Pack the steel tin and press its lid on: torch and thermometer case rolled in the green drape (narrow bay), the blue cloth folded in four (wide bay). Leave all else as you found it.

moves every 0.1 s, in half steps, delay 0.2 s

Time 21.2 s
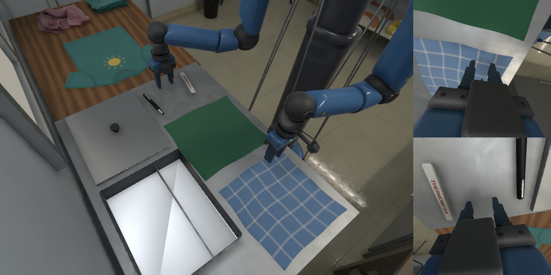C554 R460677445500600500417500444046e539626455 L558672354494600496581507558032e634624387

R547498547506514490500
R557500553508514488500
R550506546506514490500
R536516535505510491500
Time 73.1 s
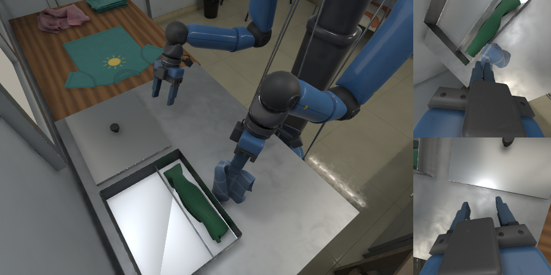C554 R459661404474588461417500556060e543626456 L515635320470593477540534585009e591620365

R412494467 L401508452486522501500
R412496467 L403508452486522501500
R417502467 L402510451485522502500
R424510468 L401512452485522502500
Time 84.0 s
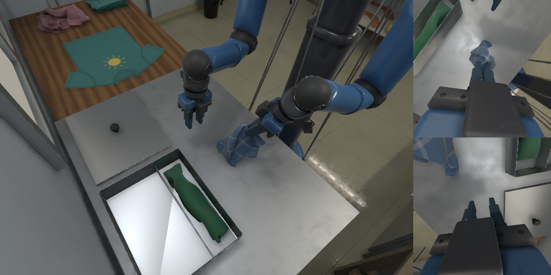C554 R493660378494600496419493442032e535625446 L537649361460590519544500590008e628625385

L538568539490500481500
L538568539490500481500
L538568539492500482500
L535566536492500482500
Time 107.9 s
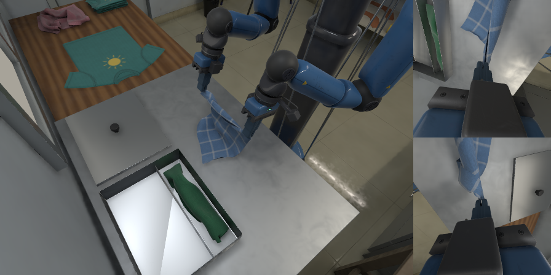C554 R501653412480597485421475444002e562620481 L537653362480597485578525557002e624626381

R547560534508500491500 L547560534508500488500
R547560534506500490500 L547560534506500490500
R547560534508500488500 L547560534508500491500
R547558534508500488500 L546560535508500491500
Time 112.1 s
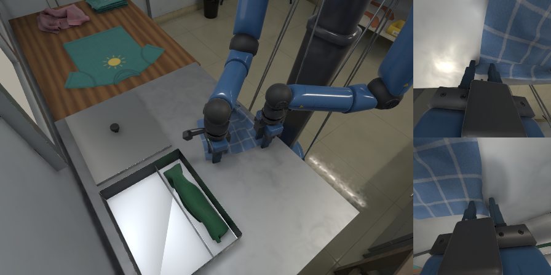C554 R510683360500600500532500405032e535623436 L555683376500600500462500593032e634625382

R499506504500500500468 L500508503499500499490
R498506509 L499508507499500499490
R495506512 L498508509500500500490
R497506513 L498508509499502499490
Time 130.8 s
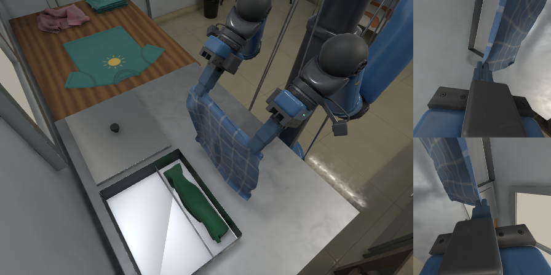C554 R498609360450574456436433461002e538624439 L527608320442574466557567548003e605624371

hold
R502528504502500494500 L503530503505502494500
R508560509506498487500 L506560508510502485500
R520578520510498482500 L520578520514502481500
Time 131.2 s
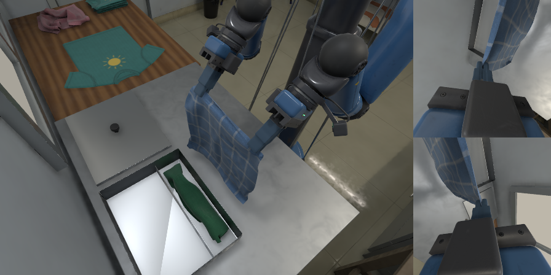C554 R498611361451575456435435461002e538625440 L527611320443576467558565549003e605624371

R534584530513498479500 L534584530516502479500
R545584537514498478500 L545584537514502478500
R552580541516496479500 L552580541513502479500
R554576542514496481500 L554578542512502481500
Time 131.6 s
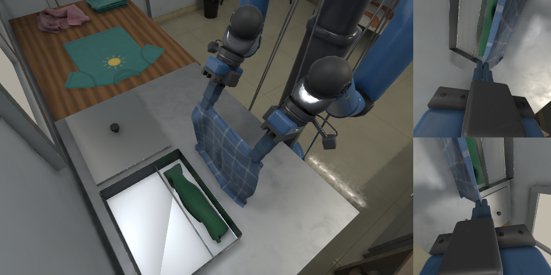C554 R504629366464585463427449454002e540626451 L533629326456587477568549554003e613626376

R552574541513498482500 L552574541512502481500
R551572542515498484500 L551572539512500481500
R549568541515498484500 L548568540513500482500
R540558533512498487500 L540556533510502485500
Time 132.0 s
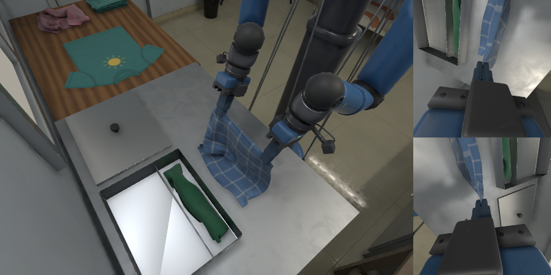C554 R516646376476593472422464448002e543626463 L545646335468594485574534557003e624626384

R531542525509498490500 L533544523508502488500
R518522513 L518524513
R504506504
hold
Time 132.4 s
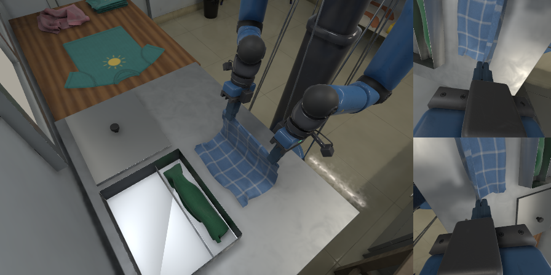C554 R523655381484596478421474445002e543625469 L552655341476597491577524558003e629625387

hold
R500500500501500499500
hold
hold
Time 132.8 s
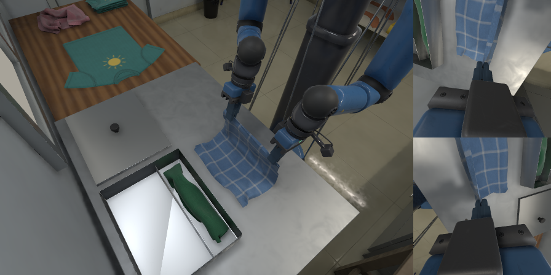C554 R523656381484596478420474445002e543625469 L552655341476597491577524558003e629625387

R479510484504500496500 L482510484502500491500
R460522467511500491500 L461522468506500484500
R445534457518498486500 L445534454507500480500
R437542450520498483500 L439544449509500478500
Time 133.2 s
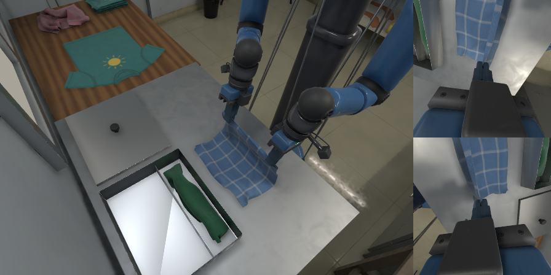C554 R519658378488598482420479444002e543626462 L548658338482598493579519559003e622626383

R439550451522500482500 L439552451511502475500
R445556460523500483500 L445554457510502477500
R455558466519498485500 L455556466509500481500
R464556474513498488500 L466558475509500484500
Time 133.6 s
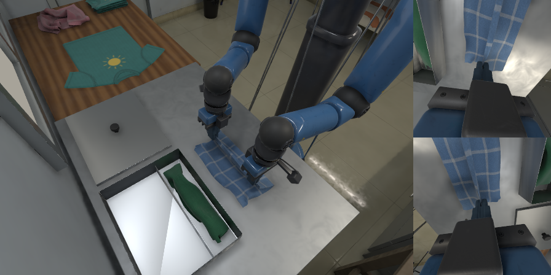C554 R506669368501600499419500442002e535625441 L535669327500600501581500559003e601624369

R476550482509500490500 L476552482506500487500
R485542487507500493500 L485542487504500493500
R493524493503500497500 L493524493503500497500
hold
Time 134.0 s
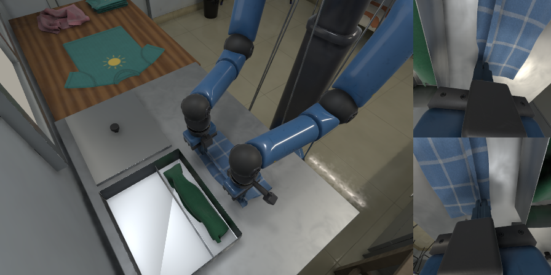C554 R500681363510599507420512442002e529621430 L529680323510599507580488558003e590619362

L501500501
hold
hold
hold
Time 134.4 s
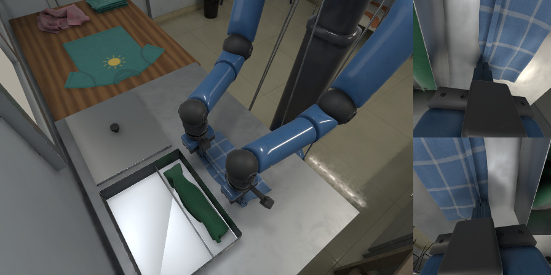C554 R500681363510599507420512442002e529621430 L529681322510599507580488558003e590619362

R500500500500500500520 L500500500500500500532
hold
hold
hold
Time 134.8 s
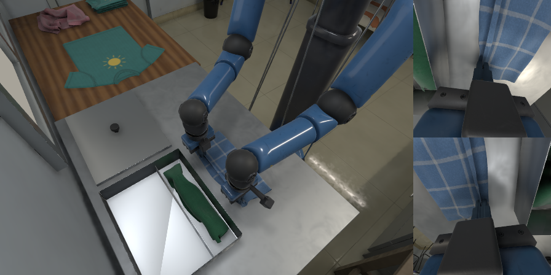C554 R500682363510599507420512442010e529621430 L529681322510599507580488558003e590619362

hold
hold
hold
hold
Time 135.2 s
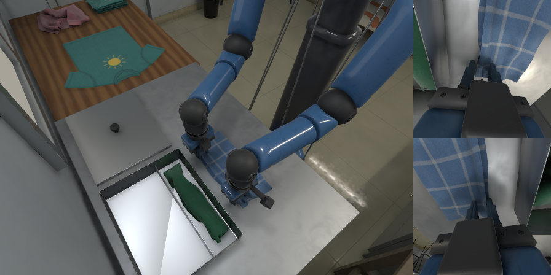C554 R500681363510599507420512442022e529621430 L529681322510599507580488558035e590619362

R493494496 L493492493
R479482487 L481480486
R474466490499504501500 L479470484500492500500
R479450508495510503500 L491462492500480500500
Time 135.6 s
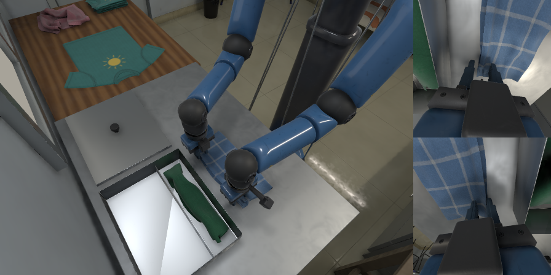C554 R498680361510599507420512442022e528621429 L527679321510599507580488558035e588618360

R483446538489522506500 L507466501497464500500
R480450568481534513500 L520484507497448500500
R476458588478544516500 L526498510497438500500
R470464594477548514500 L526504510497436500500
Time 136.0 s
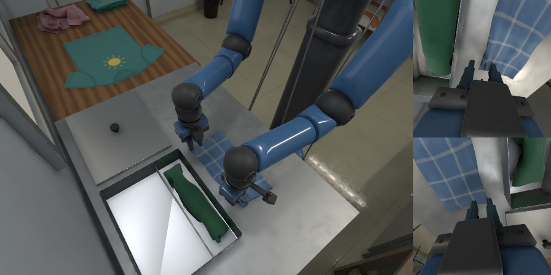C554 R493669368505600497411503455022e531624438 L527674320508599508562489577035e589618360

R466470590475552510500 L522504509496436502500
R460478582474556509500 L523506507497434500500
R455486575475558504500 L524506506497434500500
R452494570473560500500 L523504507497434500500
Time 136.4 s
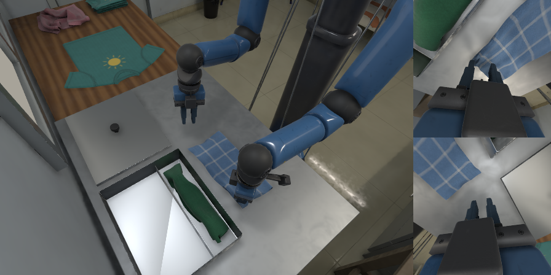C554 R485662388492597479401490493022e543626457 L533674322503600508518492598035e596621364

R452498567472560499500 L523504507497434500500
R453500562473556497500 L526504507497436500500
R458500554476550497500 L523510507496440502500
R467500540483538498500 L519522506497446500500
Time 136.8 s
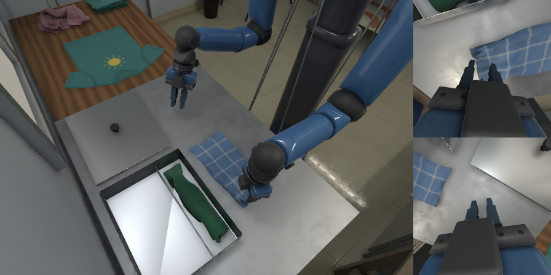C554 R475661403480591465408495539022e554625463 L538675324499600506468494595035e602623368

R479500524490524499500 L513532503500462500500
R491500510 L507540501500484500500
L503532500
R500500500 L500514500
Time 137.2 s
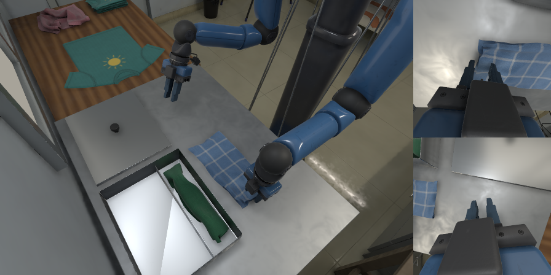C554 R470661409474588461417501556022e557624462 L541682324497600504443495582035e606624371

L499506499499500501500
hold
hold
hold
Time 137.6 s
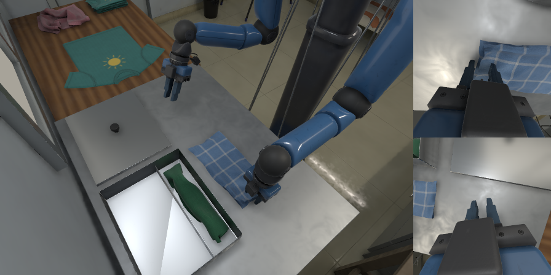C554 R470661409474588461417500556022e557624462 L541683324497600503443495582035e606624371

hold
R500500497
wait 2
R499500499
hold
L497506500501500501465
L497506503
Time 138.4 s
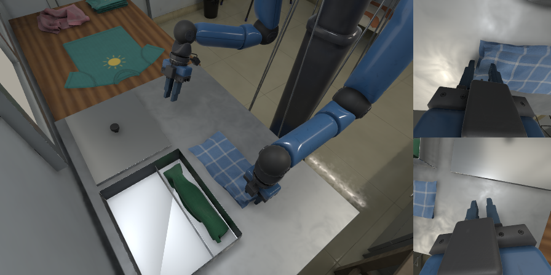C554 R470661409474588461417500556022e557624462 L541683324497600504442495582035e606624371

L495506506
R499500499 L492506509
L491504510501502501500
L494504510
L496506507
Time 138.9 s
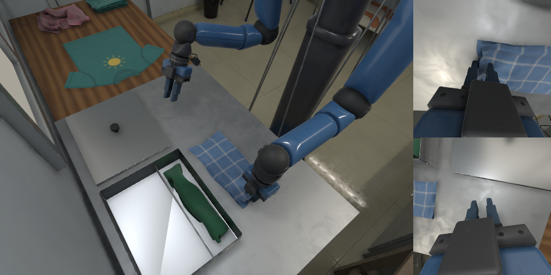C554 R470661409474588461417500556022e557624462 L540683326497600504443495582009e606624371

hold
L500506503
hold
hold
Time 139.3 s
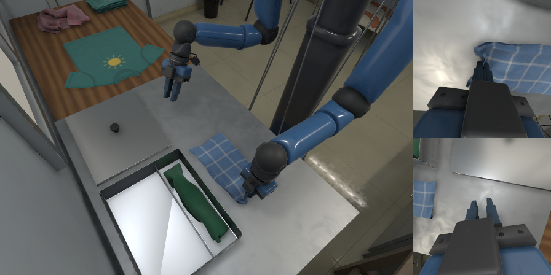C554 R470661409474588461417500556022e557624462 L539683327497600504443495582003e606624371

L494482510496498502500
L486456522492496503500
L475434534487496502500
L467424546486496501500
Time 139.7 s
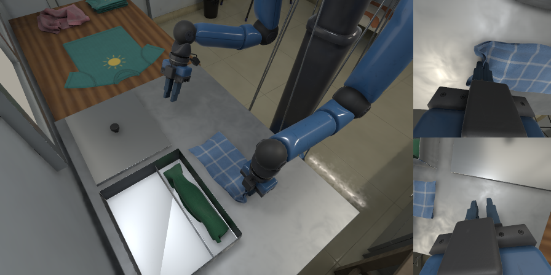C554 R470661408474588461417500556022e557624462 L538679329495600500441497581003e607625373

L458432556483498498500
L452446564481500497500
L446464570483500495500
L444482573485500492500
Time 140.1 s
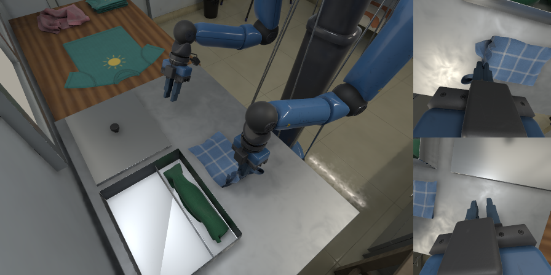C554 R470661409474588461417500556022e557624462 L529664341496599487440508580003e604625375

L444506573488500489500
L448526571488500487500
L450538565491500486500
L456546559492498488500
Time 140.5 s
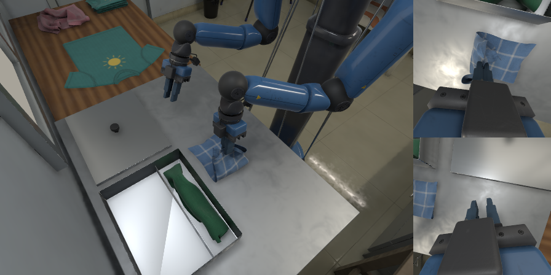C554 R470661408474588461417500556022e557624462 L517665357504597476441522578003e593622378

L466550547495498488500
L474550536498498487500
L479546527499498489500
L484538521499498492500
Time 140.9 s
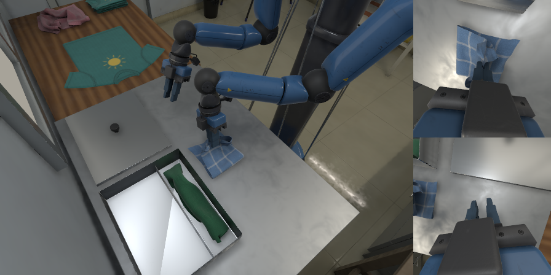C554 R470661409474588461417500556022e557624462 L509675367515595472443531576003e580617382

L492522512
hold
L500500500500500500500
hold
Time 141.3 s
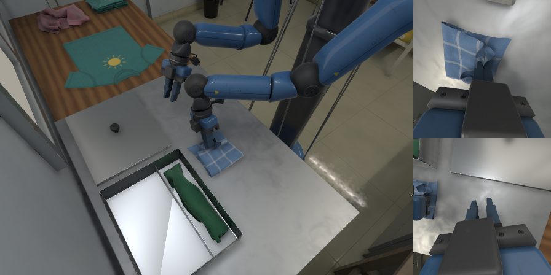C554 R470661409474588461417500556022e557624462 L506681370519594472443534575003e575614383

hold
L501500499500500500535
hold
L500498500
hold
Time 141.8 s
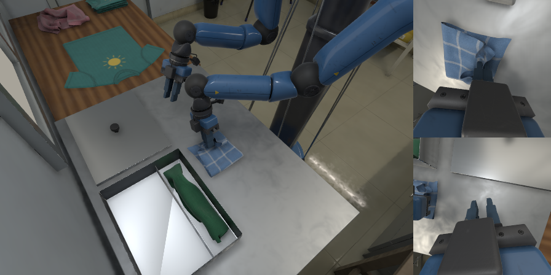C554 R470661408474588461417500556022e557624462 L507681370519594472443534575003e575614383

hold
hold
L501500501
L501484501504504501500
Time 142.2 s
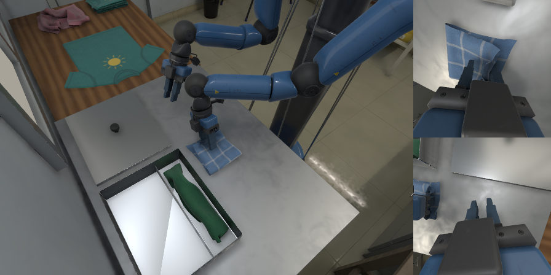C554 R470661408474588461417500556022e557624462 L506680370519594472443534575038e574614383

L500468500509508505500
L509466487515508510500
L521474470521506513500
L531486456524504516500
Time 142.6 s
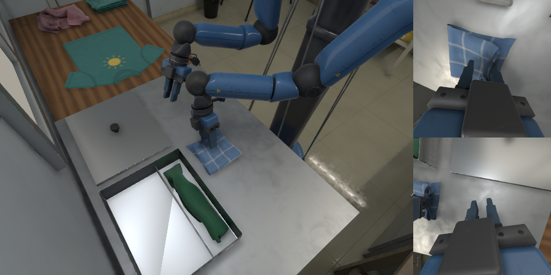C554 R470661409474588461417500556022e557624462 L506676370515596476445529579038e579617381

L536498447524502516500
L536504447525500514500
L534502450525500514500
L526502462519500512500
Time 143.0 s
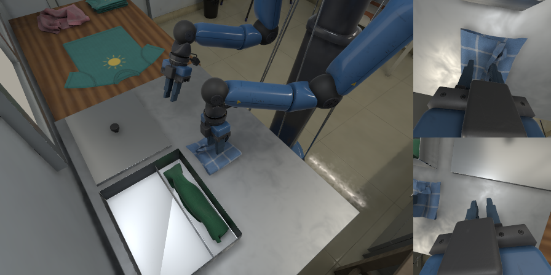C554 R470661408474588461417500556022e557624462 L514674360503600493445507583038e592622376

L520502475512500508500
L509500487
hold
hold
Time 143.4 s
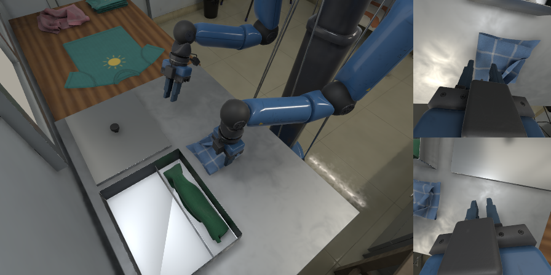C554 R470661408474588461417500556022e557624462 L519674353495600506445492583038e597623374

hold
hold
L503520503500496500500
L503538505500494500500
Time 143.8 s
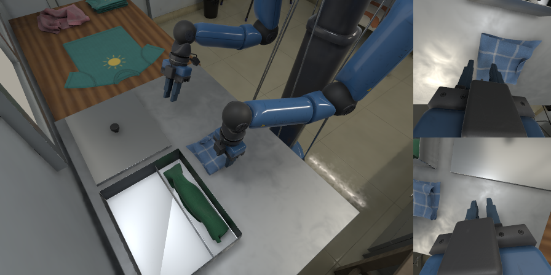C554 R470661409474588461417500556022e557624462 L519674352496600506445493583038e597623374

L503544505500494500500
L502538504
L500524503500498500500
hold
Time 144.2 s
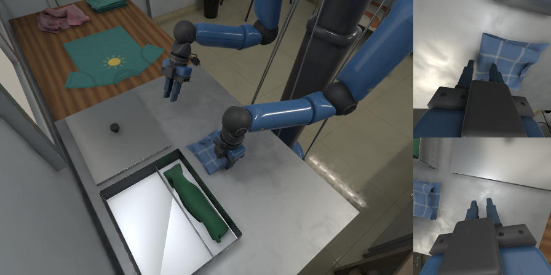C554 R470661408474588461417500556022e557624462 L519682353495600506442493581038e598623374

hold
hold
L499506504501500501462
L496506507
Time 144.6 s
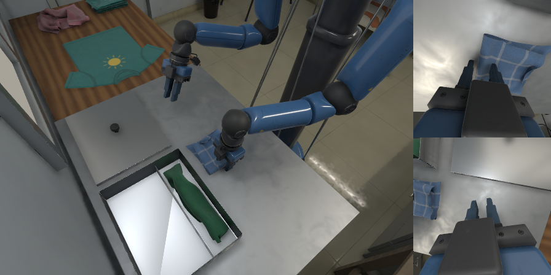C554 R470661409474588461417500556022e557624462 L519683353496600505442493581038e598623374

L494506510
L491506513
L491506513
L495506509
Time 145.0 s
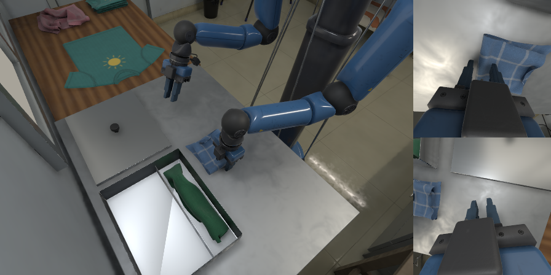C554 R470661408474588461417500556022e557624462 L518683355495600505442493581026e597623374

hold
L502508501501500498500
hold
hold
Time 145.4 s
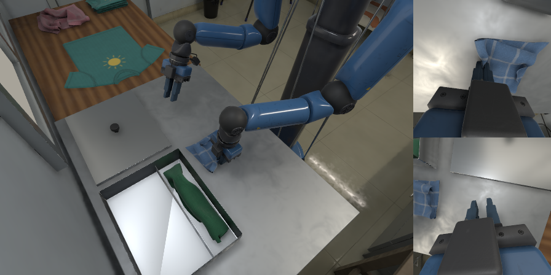C554 R470661409474588461417500556022e557624462 L517683356495600506442492581005e597623374

L496484507496504499500
L492456512492508501500
L485430516487512502500
L483416517487516502500
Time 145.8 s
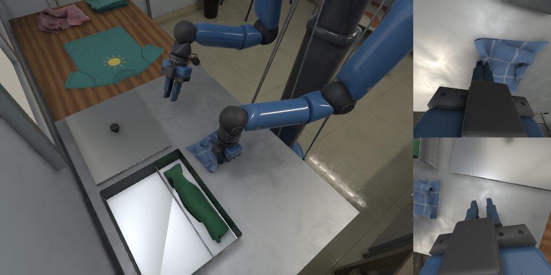C554 R470661409474588461417500556022e557624462 L517680357495600504443494582004e597623375

L487428515489514501500
L491448510492508501500
L495472506496504502500
hold
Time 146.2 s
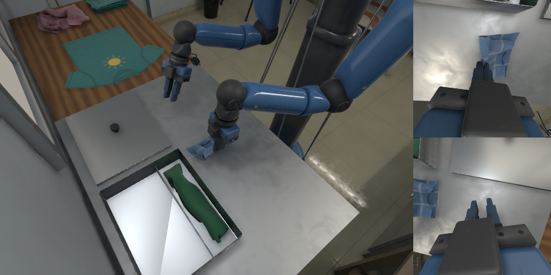C554 R470661409474588461417500556022e557624462 L514664360494600496451501587004e594622377

hold
hold
L500500500
R500500500500500500538
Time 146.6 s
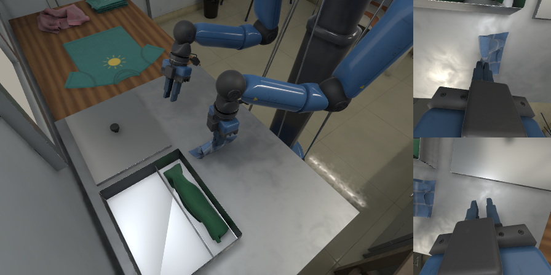C554 R470661408474588461417500556022e557624462 L513662361493600495452501588004e594622377

L499488492496510502500
L499474480490522502500
L498462469487534502500
L496452462486544504500
L498448460483548504500
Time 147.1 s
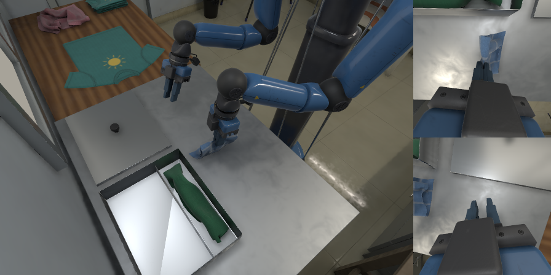C554 R470661408474588461417500556025e557624462 L513658358491599491463505593004e594622376

L498448460482548505500
L496446459482546505500
L496446459480546504500
R484498494 L487450454482548503500
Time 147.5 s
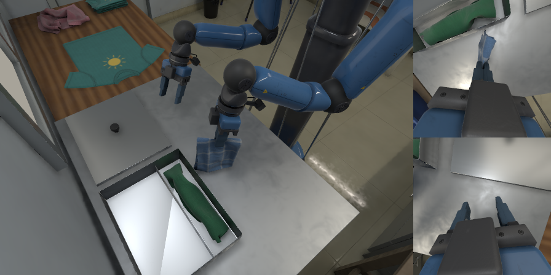C554 R470661408474588461417500556060e557624462 L512647349483597484497516599004e593622375

R461498487 L477456448482548503500
R438498477 L456468438480544504500
R420498470 L437482426480540504500
R410498466 L424494423483534501500
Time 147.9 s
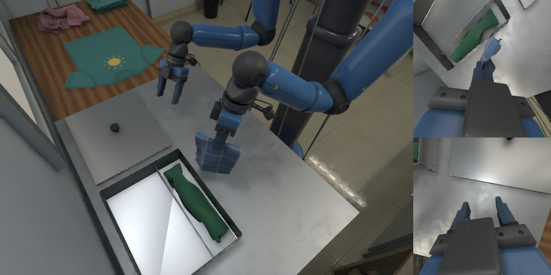C554 R464661406474588461417500556060e549626459 L508636338473594478531530590004e589620371

R409496467 L419504426483528501500
R410494469 L419508429483524501500
R413496469 L419508429485522502500
R417500467 L419508429486522501500
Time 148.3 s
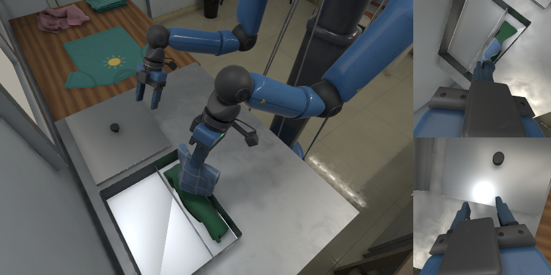C554 R444661399474588461417501556060e529625451 L491636321467591474551541576004e577614364

R420508467 L418508430486522501500
R440524468 L419508429485522502500
R461540471 L421510430485522502500
R479546476 L434508445489518501500
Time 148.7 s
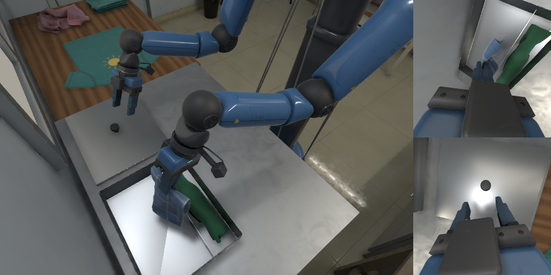C554 R426662392474588461417500556060e513621444 L474638305462588470563548561004e565603355

R488540484 L452504460493514502500
R494522492 L473500479496508502500
hold
L499498501499500501500
